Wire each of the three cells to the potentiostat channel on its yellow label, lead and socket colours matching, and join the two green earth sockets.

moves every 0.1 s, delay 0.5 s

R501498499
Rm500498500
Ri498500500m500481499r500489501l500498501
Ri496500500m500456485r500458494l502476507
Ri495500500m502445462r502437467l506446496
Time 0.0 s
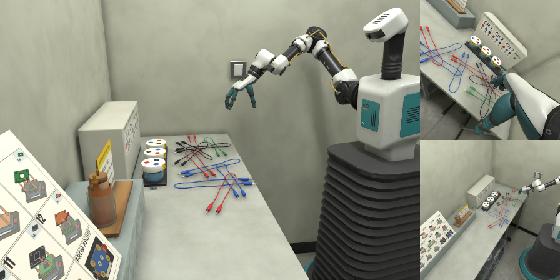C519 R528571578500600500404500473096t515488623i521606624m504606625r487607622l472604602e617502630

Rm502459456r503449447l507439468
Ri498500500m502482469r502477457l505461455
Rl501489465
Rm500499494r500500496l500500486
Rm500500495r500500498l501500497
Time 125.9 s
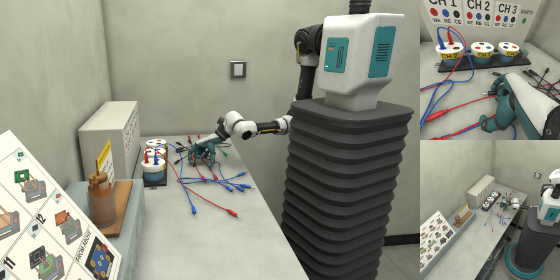C519 R482620536479587455409500542045t514505619i515587620m507543574r490540566l478539560e591582573

R499499503t501504499i501495500
Ri501495500
hold
Rt500501500
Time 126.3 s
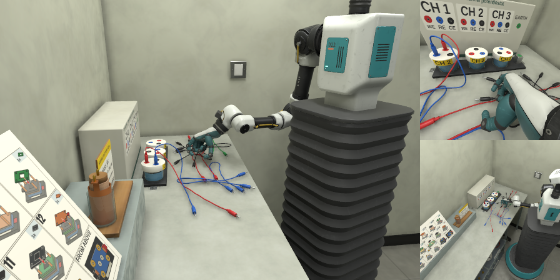C519 R480616542479587455409500542026t516518608i516575608m507543574r490540566l478539560e588580582

Rt500503500
Rt501504500
Rt500501499i500498499
R500499499t500504498i500494498m500500498r500500498l501500498
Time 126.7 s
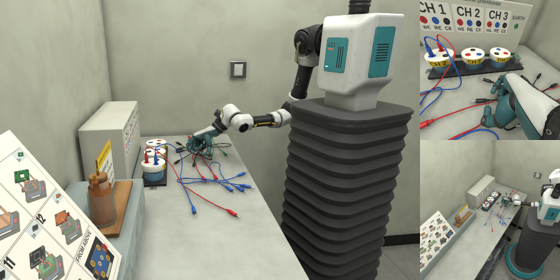C519 R480616543479587455409500542018t517523607i517568608m507543574r490540566l478539560e588579583

R500500499500499500500t500500499i500498499m499500500r501500500l501500500
R498503496500494500500t500501501i500502501m500500501r500500501
R496506494501488500500r500500501l500500501
R494507493501485500500
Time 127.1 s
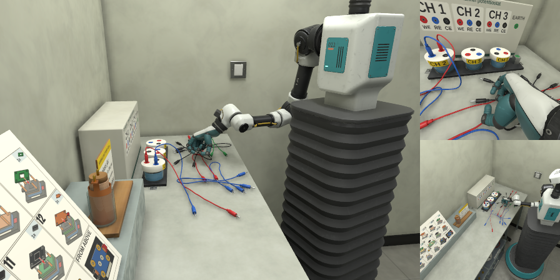C519 R480616544479587455409500542014t517526606i518567608m507543574r490540566l478539560e588579583

R494506493500486500500
R495505494500487499500
R496505494500487500500
R497505495500487500500
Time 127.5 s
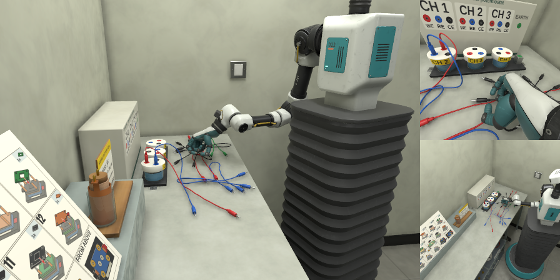C519 R480617543482587454407500536012t517527606i518565607m506543574r490540566l479539559e587579584

R497505495500488500500
R497508495500492500500
R497512495500495500500
R499512496
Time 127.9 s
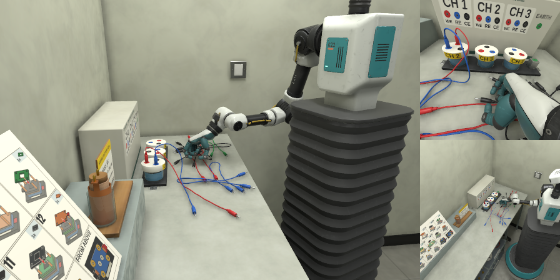C519 R478620540492588452401500517012t517528607i518567608m507543574r490540566l479539560e583578587

R500508498
hold
hold
hold
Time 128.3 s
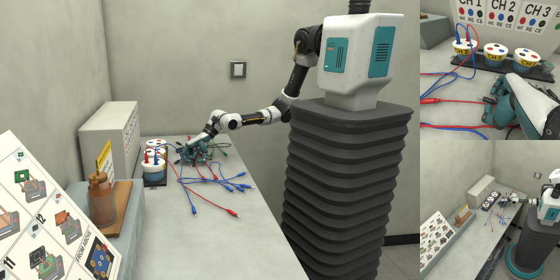C519 R476624538499587451400500502012t517528607i518567608m507543574r490540566l479539560e578577587

Rt500505500i500495500
hold
Ri500495500
Ri500495500
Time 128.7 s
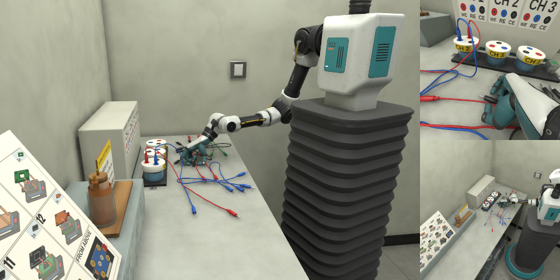C519 R476626538499587451400500501012t518528606i518567608m507543574r490540566l479539560e578577586

hold
Rt499502500i500495500
Rt499503500i500496500
Ri500496500
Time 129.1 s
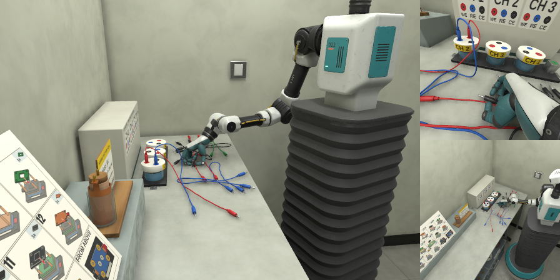C519 R476626538499587451400500501006t518532606i518562607m507543574r490540566l479539560e578577586

Rt500504498i501496498m500500499
Rt501513493i503487492m500500497r500500498l500501498
Rt502522487i504480486r500500497l501500497
Rt503524485i505479485m500500497r500500497l501500497
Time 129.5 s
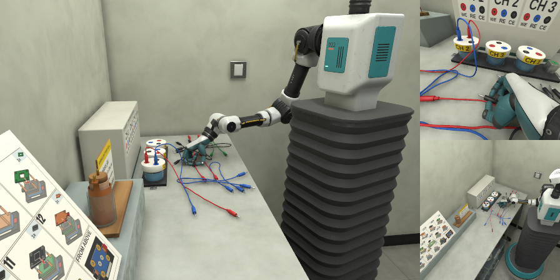C519 R476626538499587451400500501002t518533606i518558608m507543574r490540566l479539560e578577586

Rm500500497r500500497l501500498
Rm500500497r500500497l500500498
Rt503524484i505478484m500500497r500500497l500500498
Rm500500497r500500497l500500498
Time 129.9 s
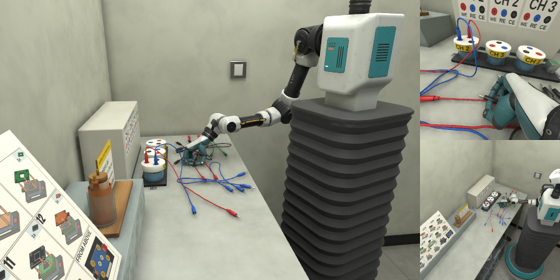C519 R476626538499587451400500501000t518534605i519556607m507543572r490540565l479539558e578577586

R500502500
R500501500t503524484m500500497r500501497l500501498
R500496499
R500488499
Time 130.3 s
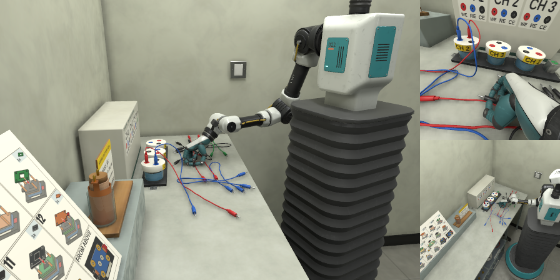C519 R476626538499587451400500501000t518535606i519556607m507543569r490540561l479539555e578577586

R499470499500500499500t503524484i505478484m500501498r499501499l500501499
R499455500499500498500t502520488i504482488m500501498r499501498l500501498
R498445500497499495500t501516491i503485491m500501498
R497442500496497492500t502516491i504484490m500501498r500501499l500501499
R495440499496497491500t502519489i504482488m500501499r500502500
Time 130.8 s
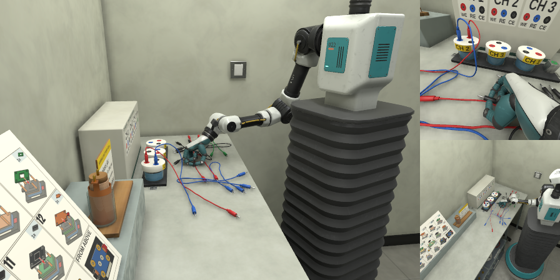C519 R476626538499587451400500501000t518535606i519555608m507544565r490541558l479540553e578577586

R494440499498498491500t503521487i505480486
R494440499499499492500t503523484i505479483m500500501
R494440499500500492500t503522485i505479484
R494441499499502492500t503523485i505478483
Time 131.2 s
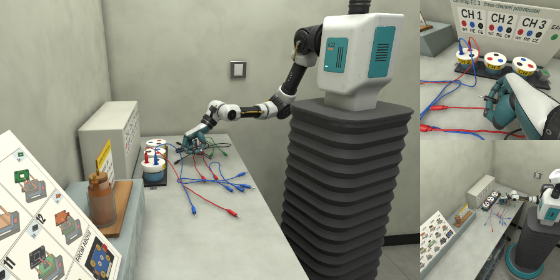C519 R476607538504586449400505501000t517535607i519555609m507545562r490542556l478541551e570569598

R493440499498504493500t503522485i505479484
R492441500497505493500t503523485i505478483
R492441500496506494500t503522485i505479484
R492442500494507494500t503518489i504482487r500500499
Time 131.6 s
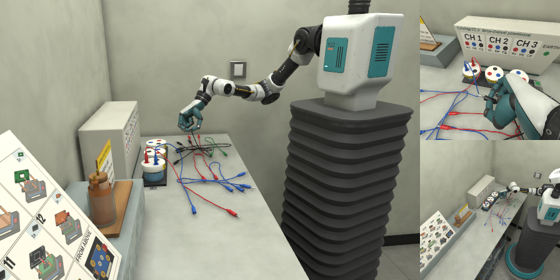C519 R474585538514584447401515498000t517536606i519555609m507545562r490543556l478542551e559558608

R492442500493508495500i504483488m500500499
R492441500491509495500t502513492i503486491
R492443500489510494500t502512493i503487492
R491443500486510494500t502514492i503486491
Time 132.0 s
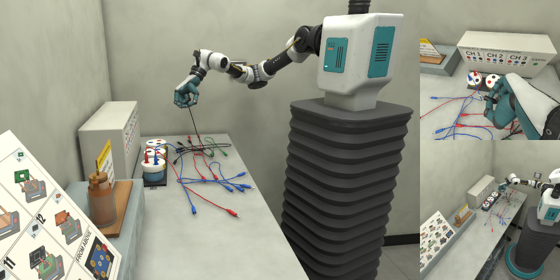C519 R471558539521580443404527503000t517536607i519555609m507545563r490543556l478542551e544538614

R492444499484509494500t502516490i504484489m500500501
R492443500483509493500t502519489i504482487
R492444500481508492500t503521487i505480485
R492449499481506492500t503523485i505478483
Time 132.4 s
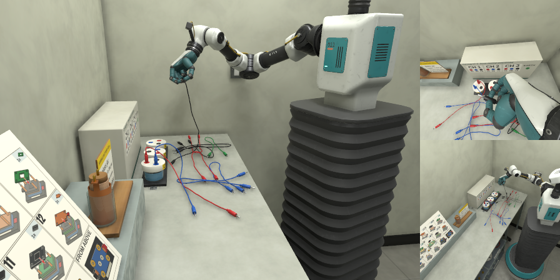C519 R468537539519573434407534510000t517536606i519555609m507545562r490543555l478542550e539531614

R493455499483505492500t504525483i506477481
R494461499485504493500t503523485i505478483
R495464499485503494500t503522486i505479484
R496467499486502494500t502518489i504482487m500500499
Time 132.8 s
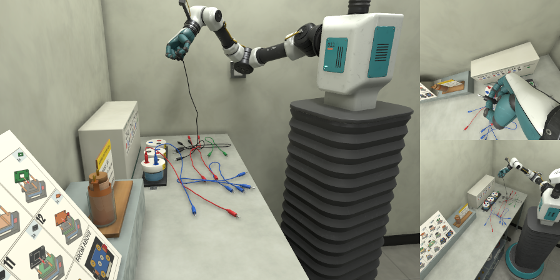C519 R464513539515555418412546515000t517536606i519555609m507545562r490543555l478542550e534524612

R497471499488502494500t503520487i505480485
R498478499491501495500t503523485i505478483
R499485499494501497500t504525483i506477481m500500501
R500491499496500499500t503521486i505479484
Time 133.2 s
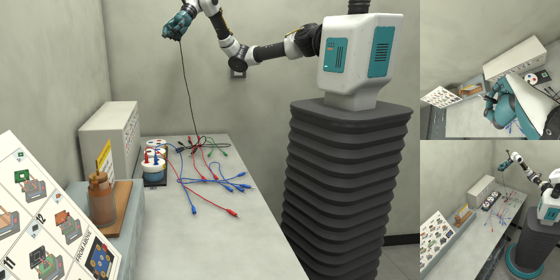C519 R460493539512531406419558508000t517536607i519555609m507545563r490543555l478542550e528522607

Rt502517490i504483488m500501499r500501499l500500499
Rt502513493i503487491
Rt502512493i503487492m500500499
Rm500499501r500500501l501500501
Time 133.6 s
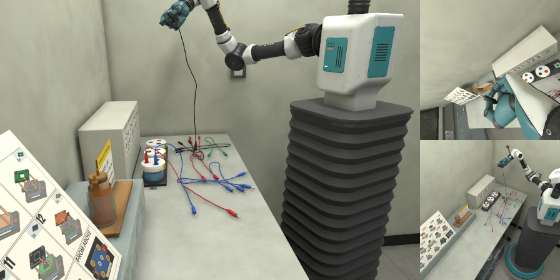C519 R458480539512512401425566499000t517536607i519555609m507545562r490543555l478542550e524519603

hold
hold
hold
R502498499
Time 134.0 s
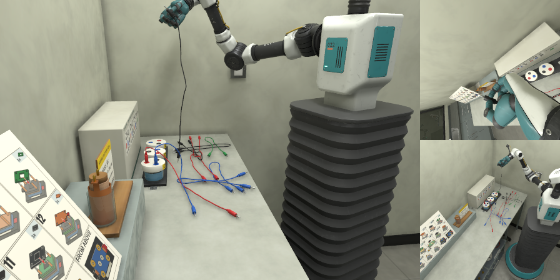C519 R458479539512509401425566497000t517536607i519555609m507546561r490544555l478542550e524519603

R503498499
hold
hold
hold
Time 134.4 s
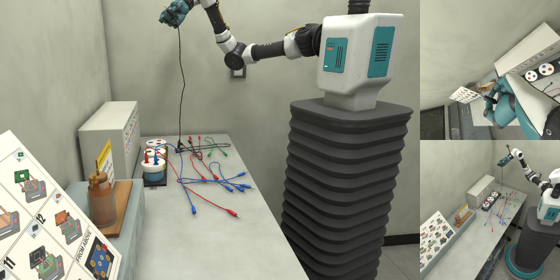C519 R458479539512509401425566497000t517535607i519555609m507545562r490544556l478542550e525519603

hold
hold
hold
hold
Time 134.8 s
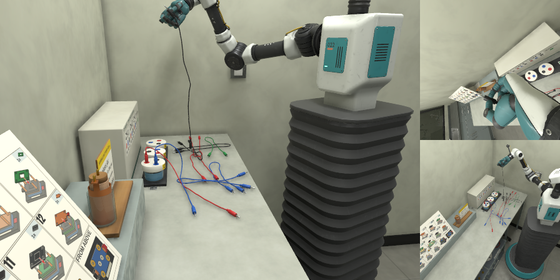C519 R459479539512509401425566497000t518535607i519555609m507545562r490544556l478542551e525519604

hold
hold
hold
hold
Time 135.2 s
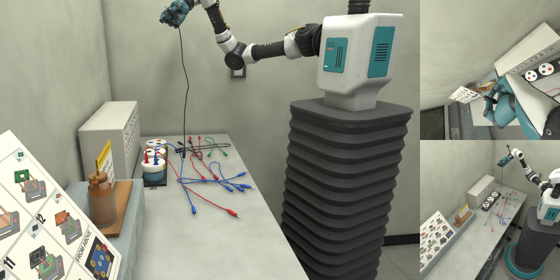C519 R459479539512509401425566497000t518535607i519555609m507545562r490544556l478542551e525519604

hold
hold
hold
hold
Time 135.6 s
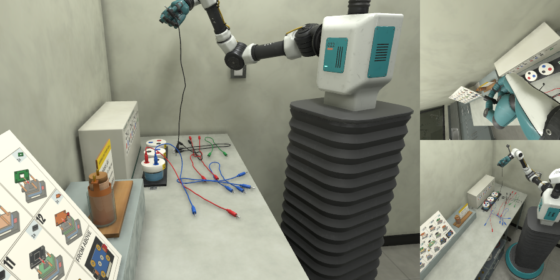C519 R459479539512509401425566497000t518535607i519555609m507545562r490544556l478542551e525519604

hold
hold
hold
hold
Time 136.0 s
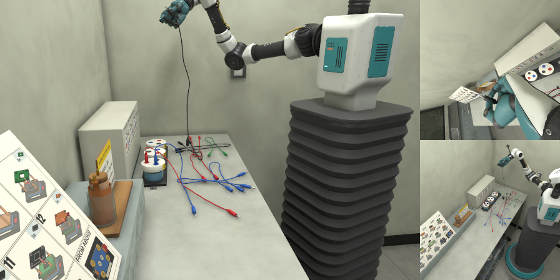C519 R459479539512509401425566497000t518535607i519555609m507545562r490544556l478542551e525519604

hold
hold
hold
hold
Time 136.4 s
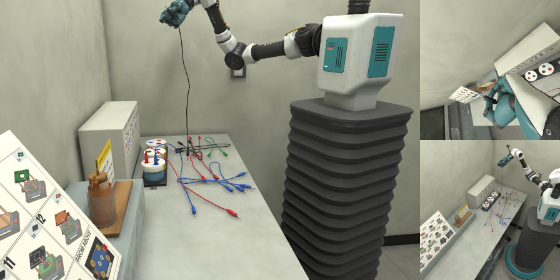C519 R459479539512509401425566497000t518535607i519555609m507545562r490544556l478542551e525519604

hold
hold
hold
hold
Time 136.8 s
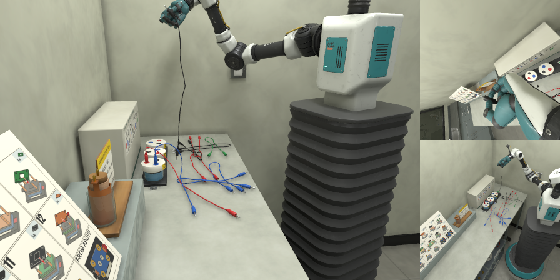C519 R459479539512509401425566497000t518535607i519555609m507545562r490544556l478542551e525519604

hold
hold
hold
hold
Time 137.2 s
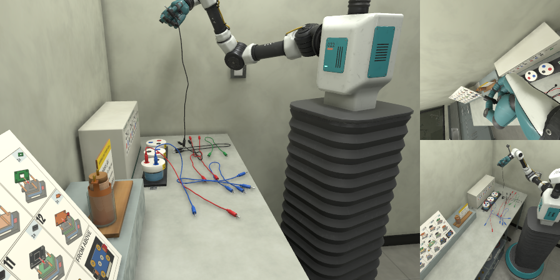C519 R459479539512509401425566497000t518535607i519555609m507545562r490544556l478542551e525519604

hold
hold
hold
hold
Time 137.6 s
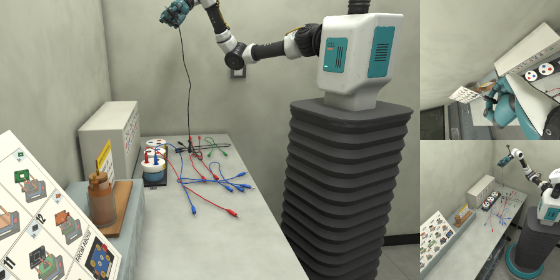C519 R459479539512509401425566497000t518535607i519555609m507545562r490544556l478542551e525519604

hold
hold
hold
hold
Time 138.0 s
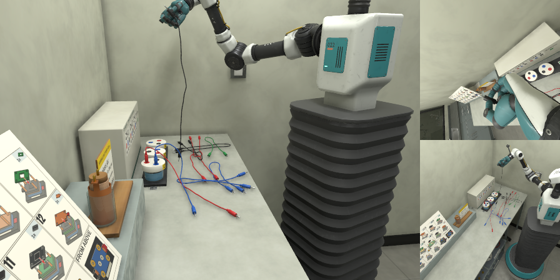C519 R459479539512509401425566497000t518535607i519555609m507545562r490544556l478542551e525519604

hold
hold
hold
hold
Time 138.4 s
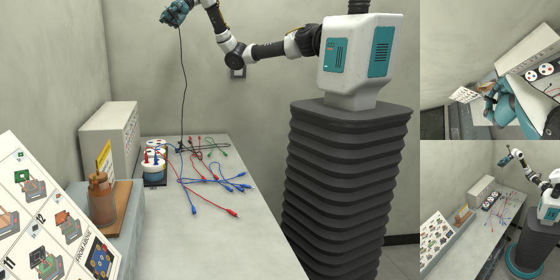C519 R459479539512509401425566497000t518535607i519555609m507545562r490544556l478542551e525519604

hold
hold
hold
hold
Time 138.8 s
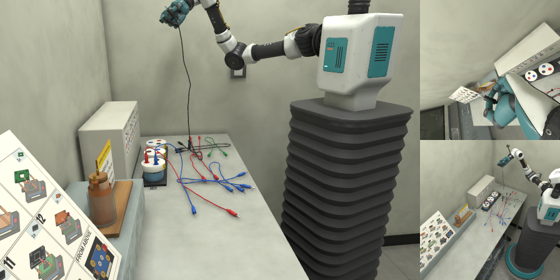C519 R459479539512509401425566497000t518535607i519555609m507545562r490544556l478542551e525519604

hold
hold
hold
hold
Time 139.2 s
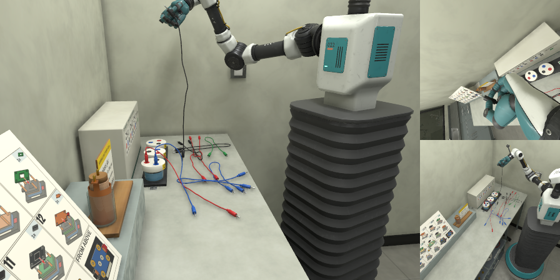C519 R459479539512509401425566497000t518535607i519555609m507545562r490544556l478542551e525519604

hold
hold
hold
hold
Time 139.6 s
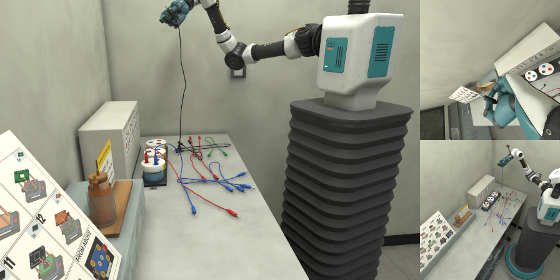C519 R459479539512509401425566497000t518535607i519555609m507545562r490544556l478542551e525519604

hold
hold
hold
hold
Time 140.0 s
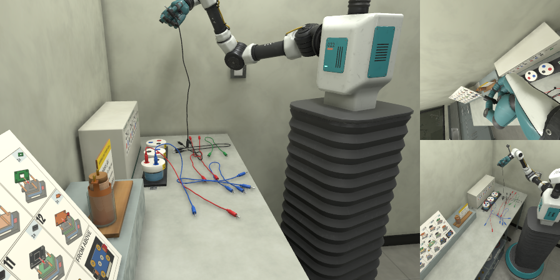C519 R459479539512509401425566497000t518535607i519555609m507545562r490544556l478542551e525519604

hold
hold
hold
hold
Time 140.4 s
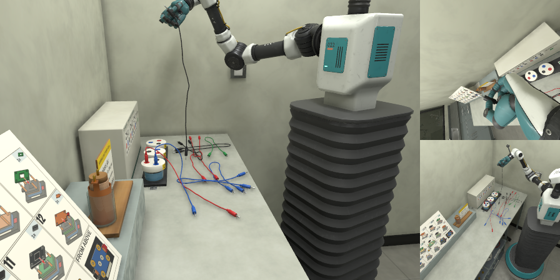C519 R459479539512509401425566497000t518535607i519555609m507545562r490544556l478542551e525519604

hold
hold
hold
hold
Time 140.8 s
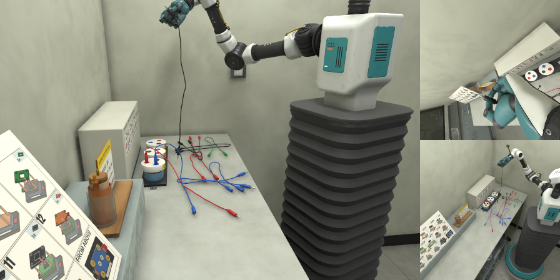C519 R459479539512509401425566497000t518535607i519555609m507545562r490544556l478542551e525519604

hold
hold
hold
hold
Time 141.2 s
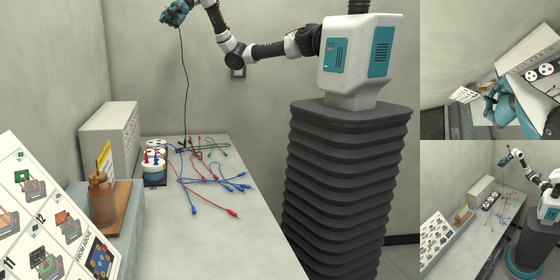C519 R459479539512509401425566497000t518535607i519555609m507545562r490544556l478542551e525519604

hold
hold
hold
hold
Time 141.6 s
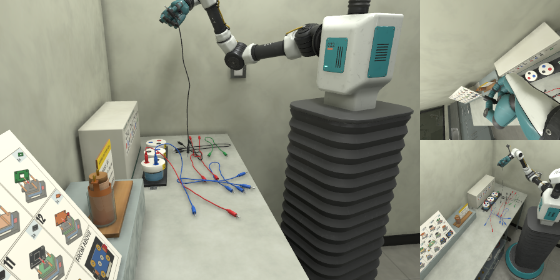C519 R459479539512509401425566497000t518535607i519555609m507545562r490544556l478542551e525519604

hold
hold
Rt501512494
hold
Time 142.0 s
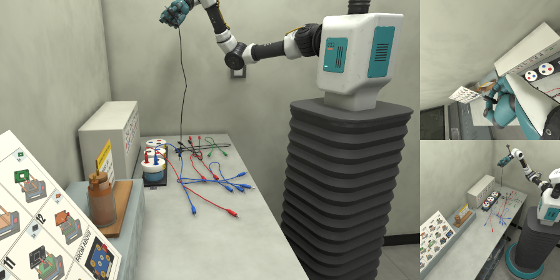C519 R459479539512509401425566497000t518535607i519555609m507545562r490544556l478542551e525519604

hold
hold
hold
hold
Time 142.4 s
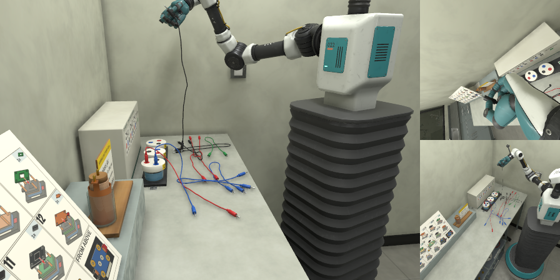C519 R459479539512509401425566497000t518535607i519555609m507545562r490544556l478542551e525519604

hold
hold
hold
hold
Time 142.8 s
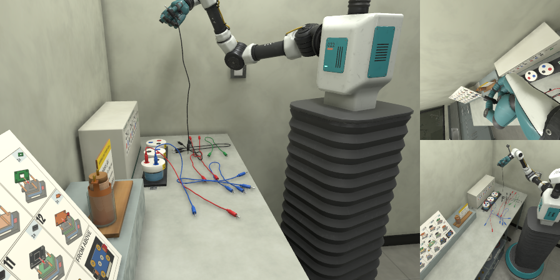C519 R459479539512509401425566497000t517535607i519555609m507545562r490544556l478542551e525519604

hold
hold
hold
hold
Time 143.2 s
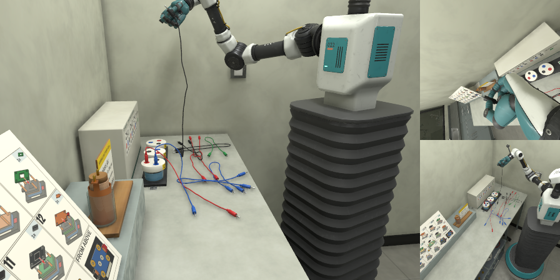C519 R459479539512509401425566497000t517535607i519555609m507545562r490544556l478542551e525519604

hold
hold
hold
hold
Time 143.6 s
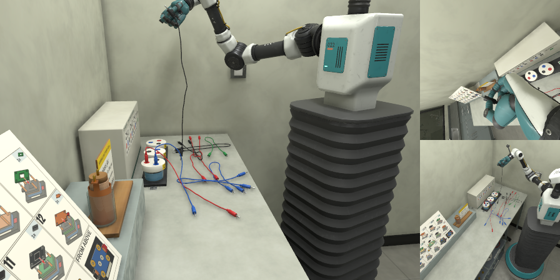C519 R459479539512509401425566497000t517535607i519555609m507545562r490544556l478542551e525519604

hold
hold
hold
hold
